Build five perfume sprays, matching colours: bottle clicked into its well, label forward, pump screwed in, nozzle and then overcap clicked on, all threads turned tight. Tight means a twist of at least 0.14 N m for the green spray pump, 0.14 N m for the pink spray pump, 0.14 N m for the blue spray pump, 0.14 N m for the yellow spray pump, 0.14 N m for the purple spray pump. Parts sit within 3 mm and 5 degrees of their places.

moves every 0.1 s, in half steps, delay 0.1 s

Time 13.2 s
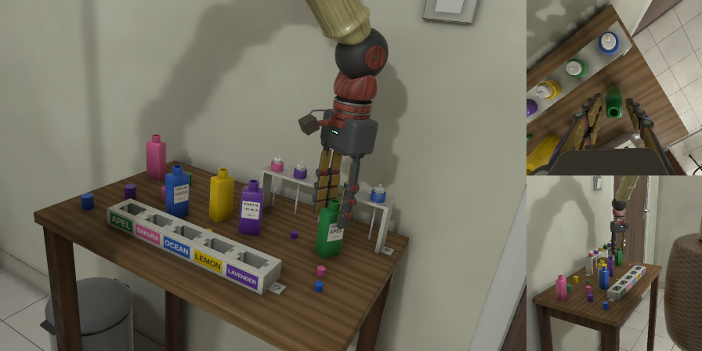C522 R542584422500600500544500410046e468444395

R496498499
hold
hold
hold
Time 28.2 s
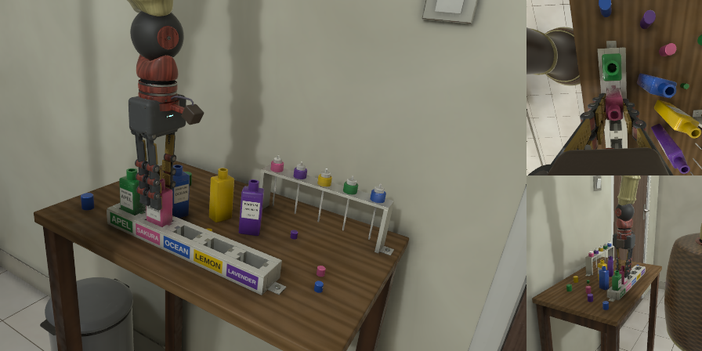C522 R461584427501600501553499585029e434416407

hold
hold
R501488498499500502513
hold
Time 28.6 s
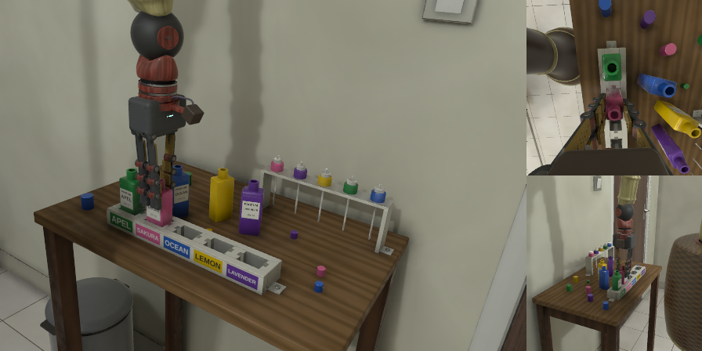C522 R461584427501600501553499585029e434416407

hold
hold
hold
hold
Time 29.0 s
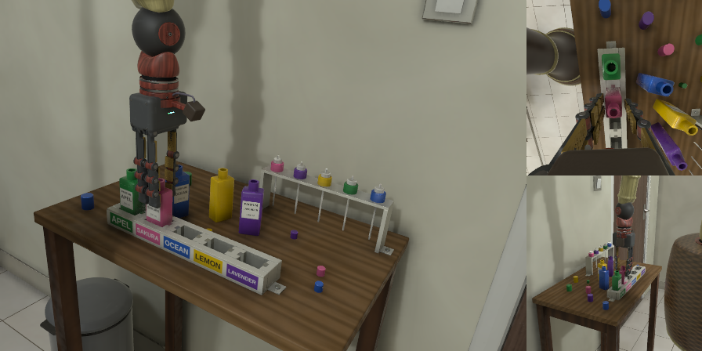C522 R461583427500600500553499585042e434415407

R498488499
R498470499
R499438502500508500504
R502406507500524500500
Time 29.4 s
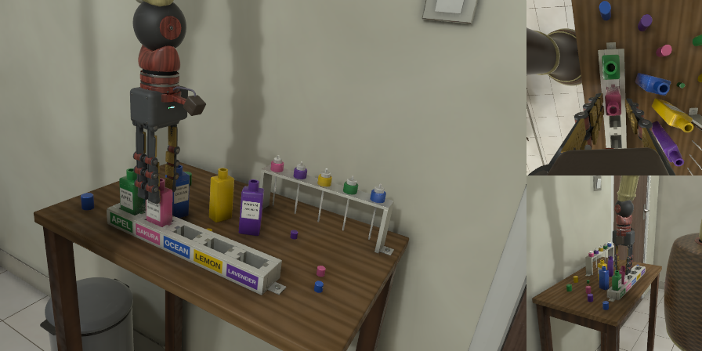C522 R461579428500600500553500585042e433413406

R503402519500550500500
R505426530500580500500
R508464540499600502500
R511490547499608502500
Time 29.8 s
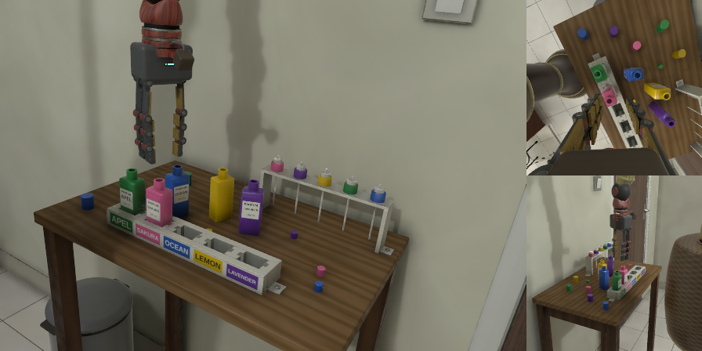C522 R462562432501600500584499555046e424402401

R510506545499610502500
R507514542500610500500
R505518541503608499500
R505524541503608499500
